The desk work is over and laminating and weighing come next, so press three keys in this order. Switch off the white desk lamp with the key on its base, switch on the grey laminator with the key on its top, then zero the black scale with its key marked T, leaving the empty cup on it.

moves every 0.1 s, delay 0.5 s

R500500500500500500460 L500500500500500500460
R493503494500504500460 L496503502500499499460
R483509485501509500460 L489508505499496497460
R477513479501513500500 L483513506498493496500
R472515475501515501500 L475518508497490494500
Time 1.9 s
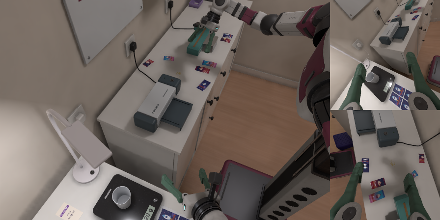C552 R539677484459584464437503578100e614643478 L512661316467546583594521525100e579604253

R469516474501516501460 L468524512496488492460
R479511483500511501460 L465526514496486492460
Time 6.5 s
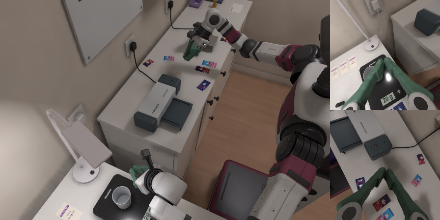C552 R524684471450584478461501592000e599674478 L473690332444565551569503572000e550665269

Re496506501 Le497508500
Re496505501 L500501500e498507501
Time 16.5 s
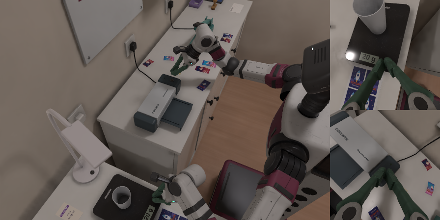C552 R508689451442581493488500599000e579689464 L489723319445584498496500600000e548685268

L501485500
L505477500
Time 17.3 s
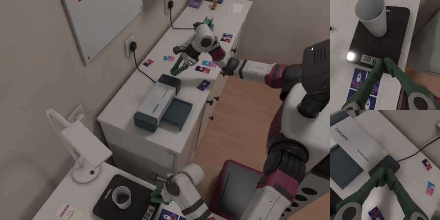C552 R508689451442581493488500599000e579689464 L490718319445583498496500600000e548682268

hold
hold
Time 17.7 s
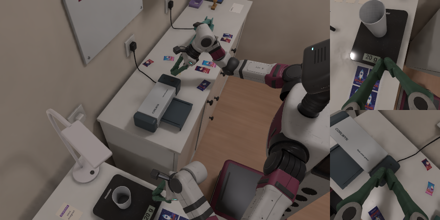C552 R508689451442581493488500599000e579689464 L490717319445584498496500600000e547681268

R509472511500500503540 L509472500500501500540
R510468514500500504540 L511468501500500500540
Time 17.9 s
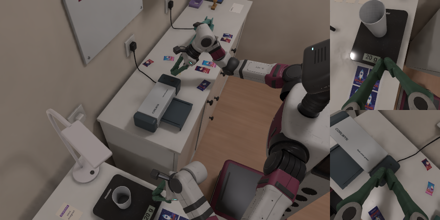C552 R508689451442581493488500599000e579689464 L491717319445583498496500600000e547681268

R509467517499500504540 L511467501500500500540
R507470517499500504540 L510469501500500500540
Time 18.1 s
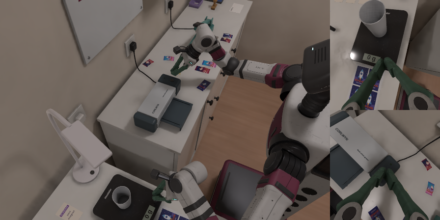C552 R508687451442581493488500599000e579688465 L491715319445584498496500600000e547680268

R506476514500500503540 L508476500500500500540
R504483509500500502540 L506484500500500500540
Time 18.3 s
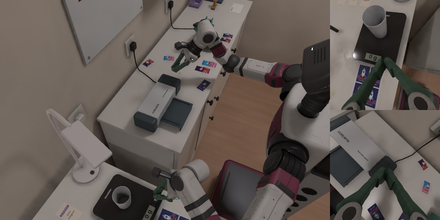C552 R510681454440579493488500599001e580684467 L493709319445584498497500600002e548673267

R502491504500500502540 L503492500500500500540
R500498501500500501540 L500498500500500500540
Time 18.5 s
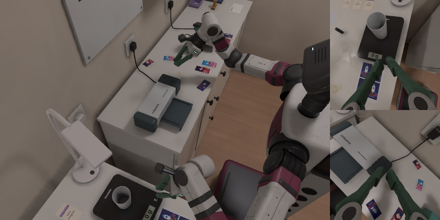C552 R512676456438578493488500599012e580682469 L495704319445583498496500600013e548669267

R499501500500500500540 L499500500500500500540
R499501500500500500540 L500500500500500500538
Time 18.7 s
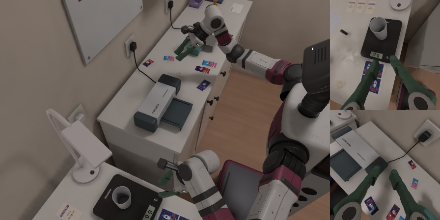C552 R514668461435576492488500599034e583675473 L497696319445583498496500600035e550660266

R500500500 L500500500
hold
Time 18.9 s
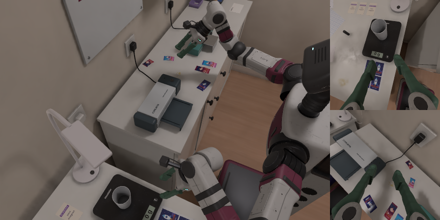C552 R514666462434575492488500599052e584674474 L498694319445583498496500600053e551658266

hold
hold
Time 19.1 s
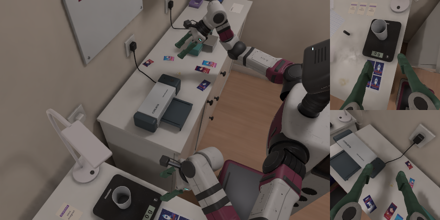C552 R514666462434575492488500599065e584674474 L498694319445583498496500600067e551658266

hold
hold
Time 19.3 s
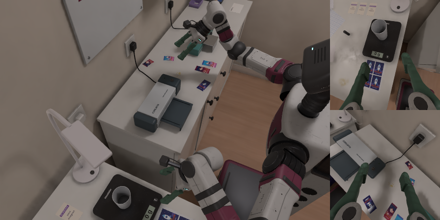C552 R514666462434575492488500599083e584674474 L498694319445583498496500600085e551658266

hold
hold
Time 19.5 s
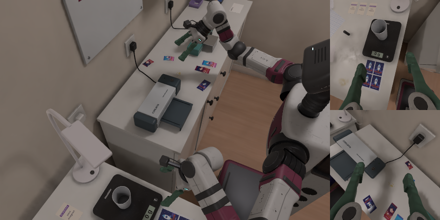C552 R514666462434575492488500599100e584674474 L498694319445583498496500600100e550658266

hold
hold
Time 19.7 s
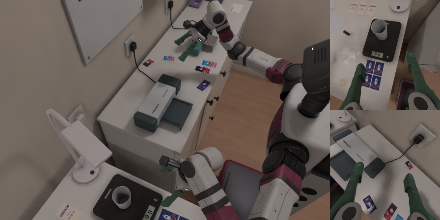C552 R514666462434575492488500599100e584674474 L498694319445583498496500600100e550658266

hold
hold
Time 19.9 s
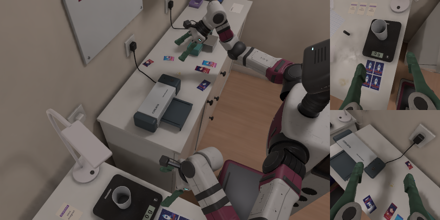C552 R514666462434575492488500599100e584674474 L498694319445583498496500600100e550658266

hold
hold
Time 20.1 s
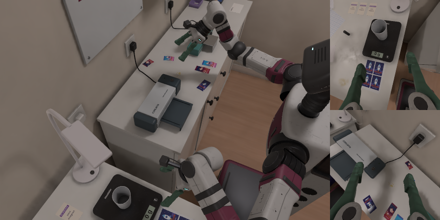C552 R514666462434575492488500599100e584674474 L498694319445583498496500600100e550658266

hold
hold
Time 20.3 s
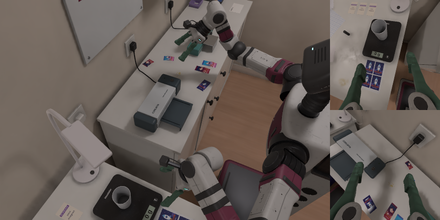C552 R514666462434575492488500599100e584674474 L498694319445583498496500600100e550658266

hold
hold
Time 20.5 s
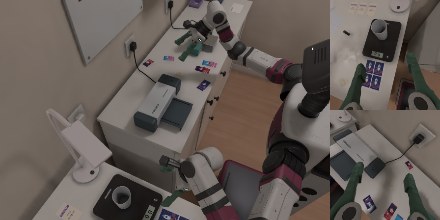C552 R514666462434575492488500599100e584674474 L498694319445583498496500600100e550658266

hold
hold
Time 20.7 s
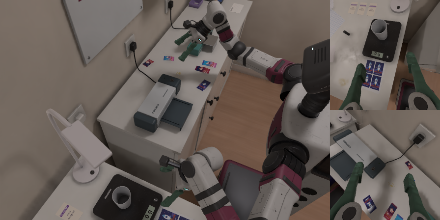C552 R514666462434575492488500599100e584674474 L498694319445583498496500600100e550658266

hold
hold
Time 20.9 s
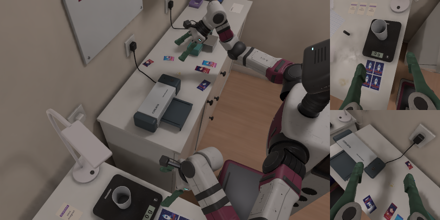C552 R514666462434575492488500599100e584674474 L498694319445583498496500600100e550658266

hold
hold
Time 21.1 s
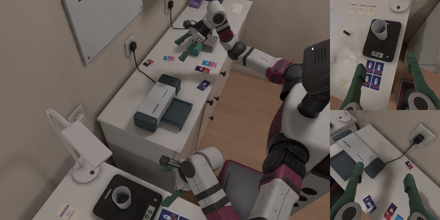C552 R514666462434575492488500599100e584674474 L498694319445583498496500600100e550658266

hold
hold
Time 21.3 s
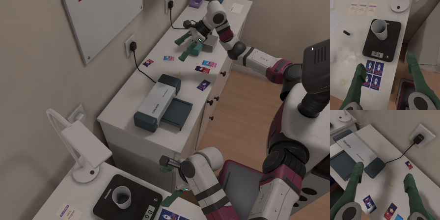C552 R514666462434575492488500599100e584674474 L498694319445583498496500600100e550658266

hold
hold
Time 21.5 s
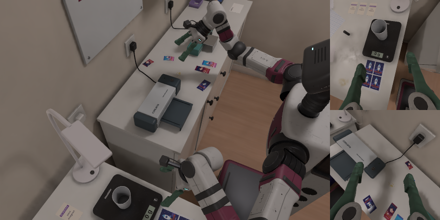C552 R514666462434575492488500599100e584674474 L498694319445583498496500600100e550658266

done
